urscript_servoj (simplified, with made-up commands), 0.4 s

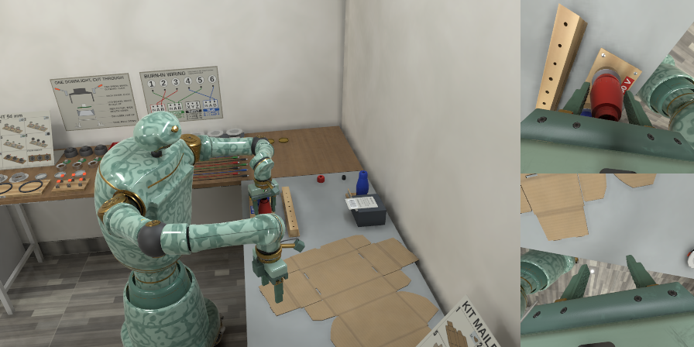R joints 124 37 -109 62 -109 112 -61, 639 -320 181, 1 1 -100, 73 -68 0, 66. L joints 88 43 -70 120 131 -130 -111, 450 172 83, -1 0 -100, -79 -61 0, 60. Torso joints 210. Base. Camera 941 -1133 1045, -31 81 -49, 94 32 -6
right: servoj([2.1705, 0.6428, -1.8937, 1.0807, -1.9110, 1.9531, -1.0587])
right: rq_move(102)
left: servoj([1.5404, 0.7538, -1.2268, 2.1016, 2.2912, -2.2641, -1.9408])
left: rq_move(115)
set_torso([0.210])
set_base([0.000, 0.000, 0.0000])

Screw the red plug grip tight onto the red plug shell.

right: servoj([2.1694, 0.6427, -1.8936, 1.0802, -1.9107, 1.9524, -1.0588])
left: servoj([1.6822, 0.7751, -1.3931, 2.0965, 2.2469, -2.0940, -1.1082])
set_base([0.000, 0.000, 0.0001])
